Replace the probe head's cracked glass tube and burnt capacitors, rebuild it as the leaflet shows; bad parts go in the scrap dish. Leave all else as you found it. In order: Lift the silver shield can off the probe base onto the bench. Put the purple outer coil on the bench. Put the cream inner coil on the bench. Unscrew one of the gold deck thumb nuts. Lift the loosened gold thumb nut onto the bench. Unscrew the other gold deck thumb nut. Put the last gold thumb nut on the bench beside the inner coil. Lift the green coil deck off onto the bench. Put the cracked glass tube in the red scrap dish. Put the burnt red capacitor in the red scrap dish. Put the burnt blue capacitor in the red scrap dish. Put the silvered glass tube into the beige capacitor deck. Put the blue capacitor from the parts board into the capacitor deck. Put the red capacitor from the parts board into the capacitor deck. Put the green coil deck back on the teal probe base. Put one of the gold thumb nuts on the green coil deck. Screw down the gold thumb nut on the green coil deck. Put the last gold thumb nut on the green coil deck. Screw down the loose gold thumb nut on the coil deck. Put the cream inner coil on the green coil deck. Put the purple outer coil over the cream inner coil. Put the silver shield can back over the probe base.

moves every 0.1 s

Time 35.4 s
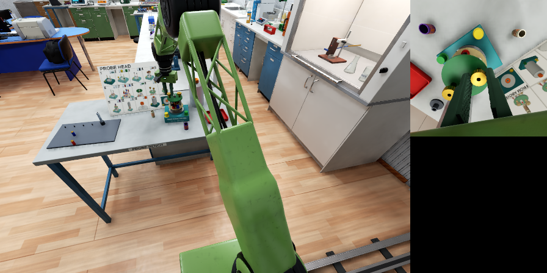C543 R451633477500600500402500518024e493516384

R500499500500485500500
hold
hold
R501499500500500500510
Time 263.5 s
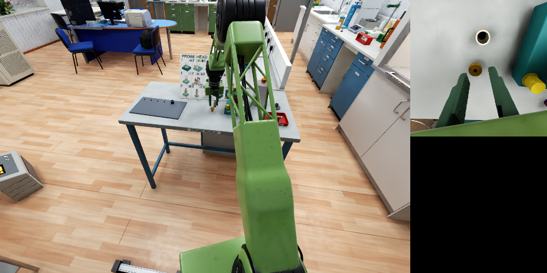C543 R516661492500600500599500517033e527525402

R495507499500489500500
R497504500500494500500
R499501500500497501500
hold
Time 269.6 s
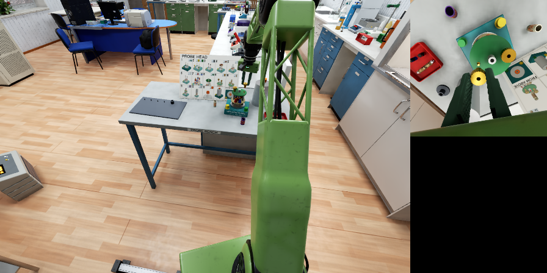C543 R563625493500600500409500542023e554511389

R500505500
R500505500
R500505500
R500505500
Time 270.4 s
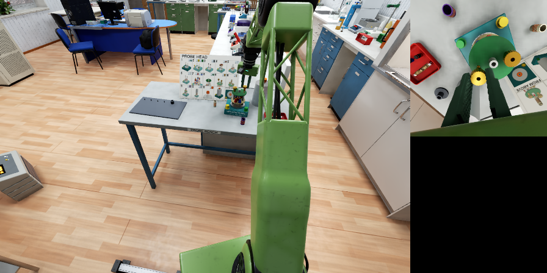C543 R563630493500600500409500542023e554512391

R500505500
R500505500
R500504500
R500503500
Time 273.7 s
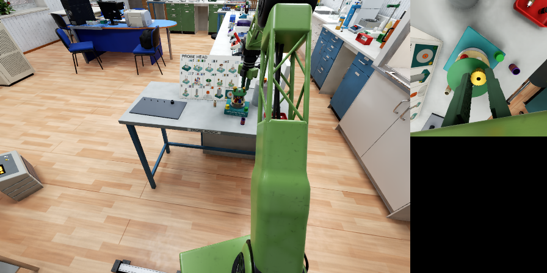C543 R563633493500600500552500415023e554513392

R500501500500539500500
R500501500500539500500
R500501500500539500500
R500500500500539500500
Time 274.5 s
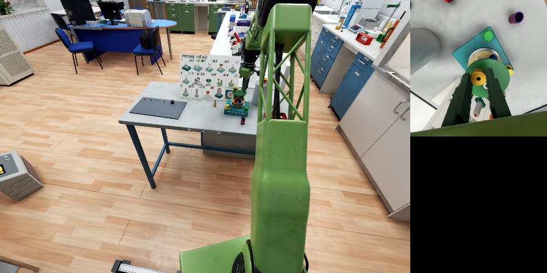C543 R562633493500600500439500421023e554513392

R500500500500539500500
R500500500500538500500
R500500500500528500500
R500500500500513500500
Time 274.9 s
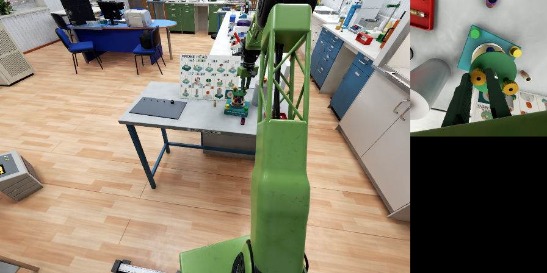C543 R563633493500600500407500463023e554513392

hold
hold
R500500500500500500510
hold
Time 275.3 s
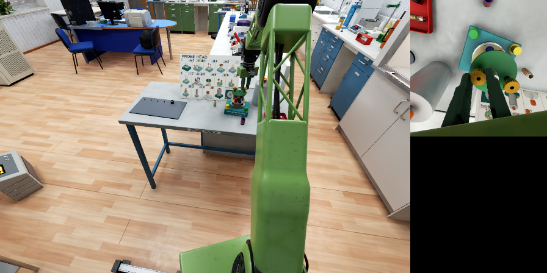C543 R563633493500600500406500466024e554513392

hold
hold
R500500500500496500500
R500500500500481500500
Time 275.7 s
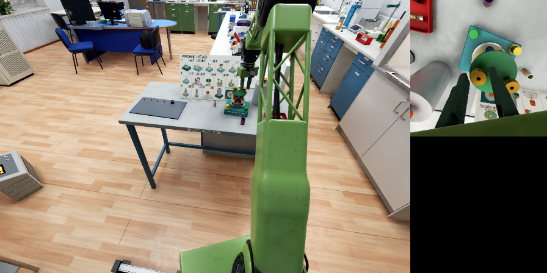C543 R563633493500600500406500465033e554513392

R500500500500467500500
R500500500500462500500
R500500500500461500500
R500501500500461500500
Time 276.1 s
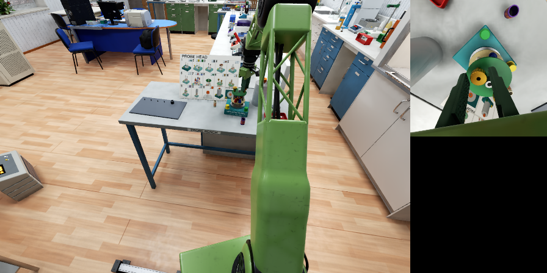C543 R563633493500600500440500420033e554513392

R500501500500461500500
R500500500500461500500
R500499500500461500500
R500500500500461500500
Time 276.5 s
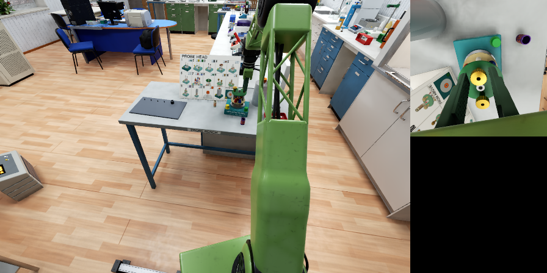C543 R563633493500600500488500401033e554513392

R500500500500461500500
R500500500500461500500
R500500500500461500500
R500501500500461500500
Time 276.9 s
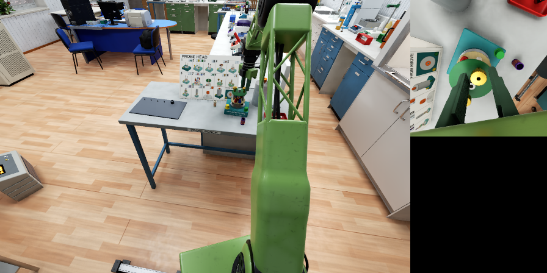C543 R563633493500600500553500415033e554513392

R500500500499461500500
R500500500499461500500
R500500500500461500500
R500500500500461500500
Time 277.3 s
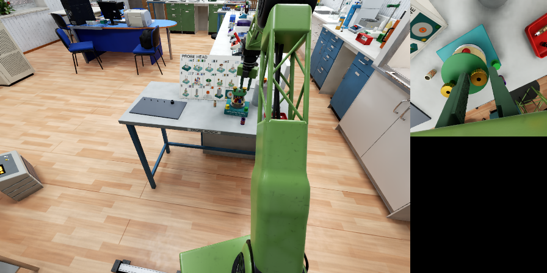C543 R563633493500600500592500460033e554513392

R500500500500461500500
R500501500500461500500
R500499500500461500500
R500499500500461500500
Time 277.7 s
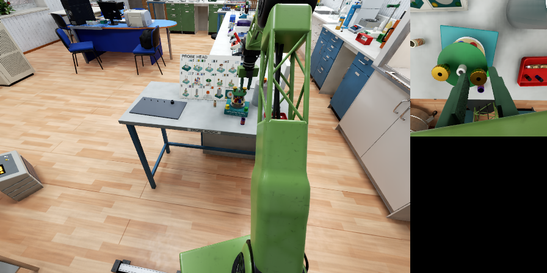C543 R563633493500600500598500519033e554513392

R500500500500461500500
R500500500500460500500
R500500500500460500500
R500501500500461500500
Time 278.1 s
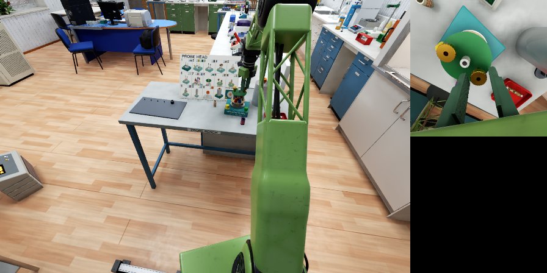C543 R563633493500600500569500572033e554513392

R500500500500461500500
R500500500500461500500
R500500500500461500500
R500500500500461500500
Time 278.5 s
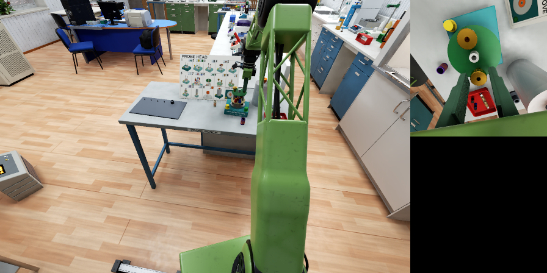C543 R563633493500600500524500597033e554513392

R500500500500461500500
R500500500500461500500
R500500500500461500500
R500500500500461500500
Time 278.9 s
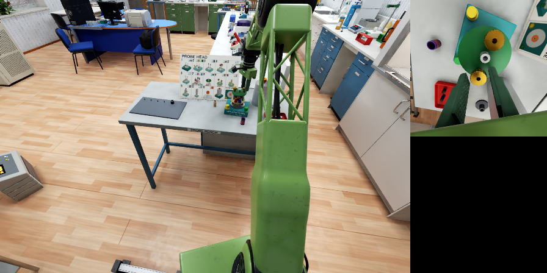C543 R563633493500600500457500590033e554513392

R500500500500461500500
R500500500500461500500
R500500500500461500500
R500500500500473500500
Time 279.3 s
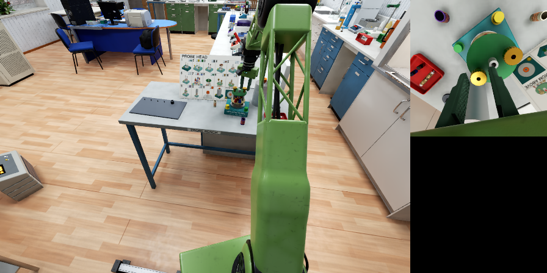C543 R563633493500600500418500557033e554513392

R500500500500489500500
hold
hold
R500500500500501500484
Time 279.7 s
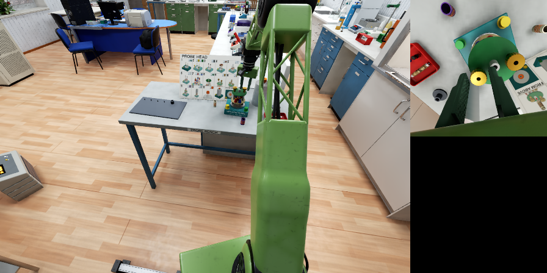C543 R563633493500600500409500542033e554513392

hold
R500500500500500500500
hold
hold
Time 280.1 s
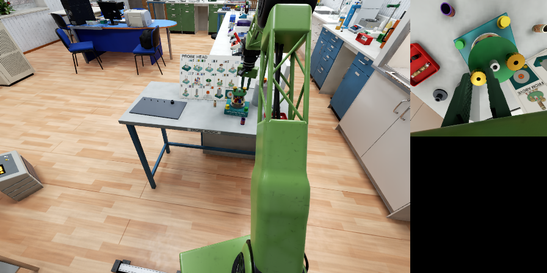C543 R563633493500600500409500542023e554513392

hold
R500500500500505500500
R500500500500520500500
R500500500500533500500
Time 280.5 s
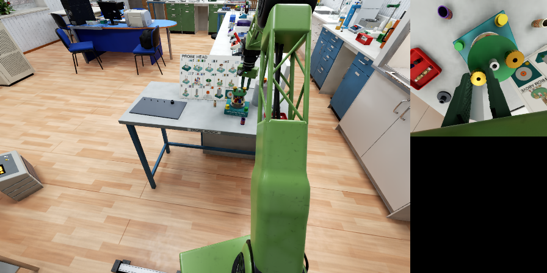C543 R563633493500600500416500554023e554513392

R500500500500538500500
R500500500500539500500
R500500500500540500500
R500500500500540500500
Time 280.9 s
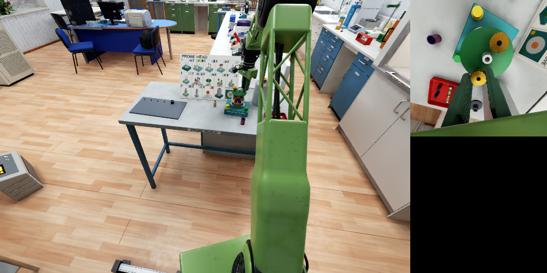C543 R563633493500600500461500592023e554513392

R500500500500539500500
R500500500500539500500
R500500500500539500500
R500500500500539500500
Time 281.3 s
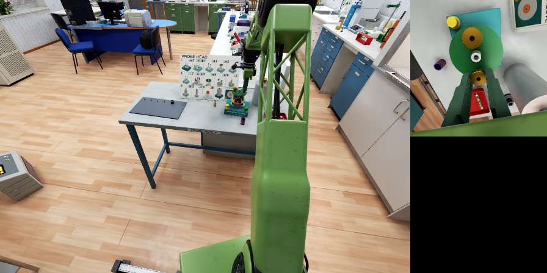C543 R563633493500600500520500598023e554513392

R500500500500539500500
R500500500500539500500
R500500500500539500500
R500500500500539500500
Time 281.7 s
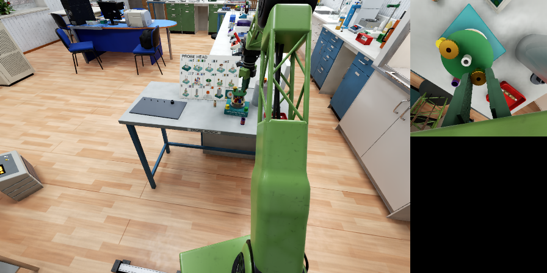C543 R563633493500600500572500569023e554513392

R500500500500539500500
R500500500500539500500
R500500500500540500500
R500500500500540500500
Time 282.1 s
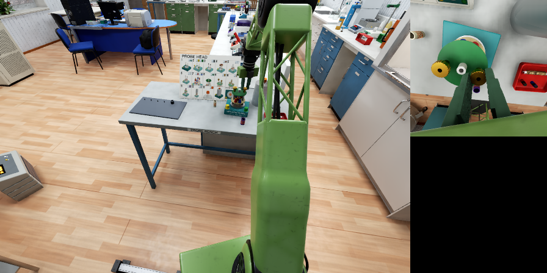C543 R563633493500600500597500524023e554513392

R500500500500539500500
R500500500500539500500
R500499500500539500500
R500499500500539500500
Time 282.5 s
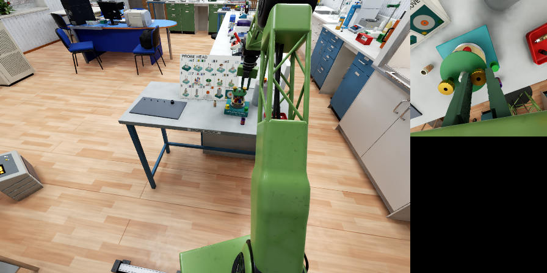C543 R563633493500600500593500464023e554513392

R500499500500539500500
R500499500500539500500
R500499500500539500500
R500499500500539500500
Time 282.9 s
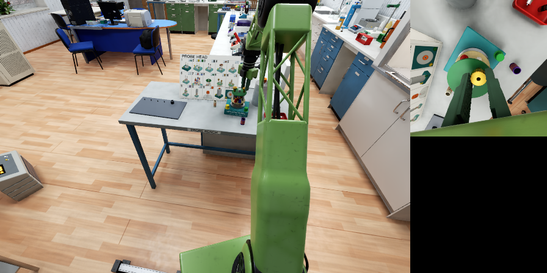C543 R562633493500600500556500417023e554513392

R500499500500539500500
R500499500500540500500
R500499500500540500500
R500499500500539500500
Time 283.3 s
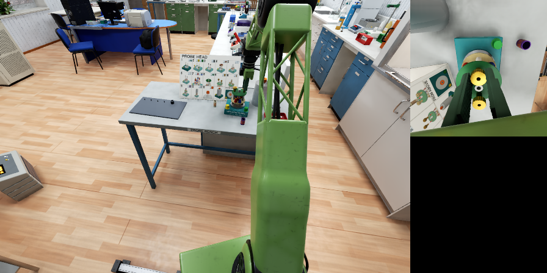C543 R562633493500600500499500400023e554513392

R500499500500539500500
R500499500500539500500
R500499500500539500500
R500499500500539500500
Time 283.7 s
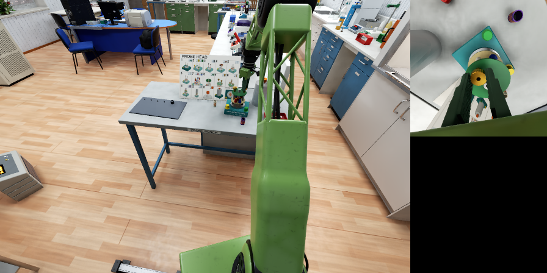C543 R563633493500600500437500423023e554513392

R500499500500539500500
R500499500500538500500
R500499500500526500500
R500499500500510500500
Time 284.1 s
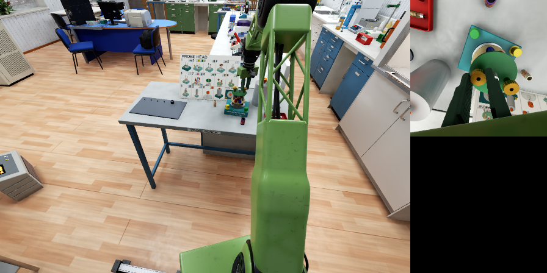C543 R563633493500600500408500462023e554513392

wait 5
R500498500
hold
hold
R500498500500500500510
hold
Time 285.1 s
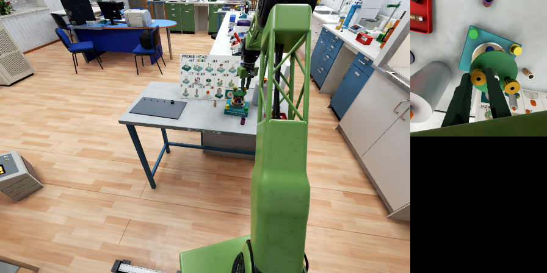C543 R563633493500600500406500466026e554513392

hold
hold
R500501500500494500500
R500501500500478500500
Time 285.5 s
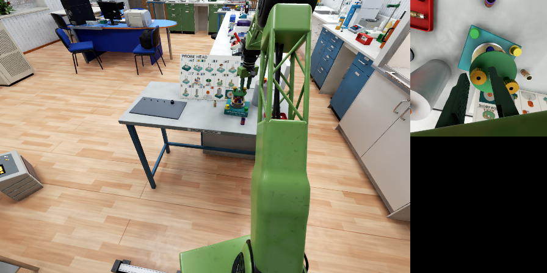C543 R563633493500600500409500458033e554513392

R500500500500466500500
R500500500500462500500
R500500499500461500500
R500500500500460500500
